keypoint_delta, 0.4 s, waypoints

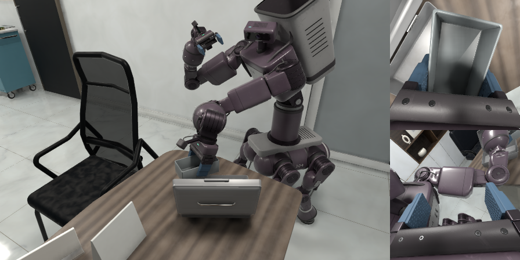R 72 301 1330, 35 17 -92, -88 41 -25, 94. L -12 575 731, -32 94 -15, -43 0 90, 70. Camera 713, -2 50 86, 100 3 0

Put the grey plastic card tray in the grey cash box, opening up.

R500500500 L558521461526501529459501532
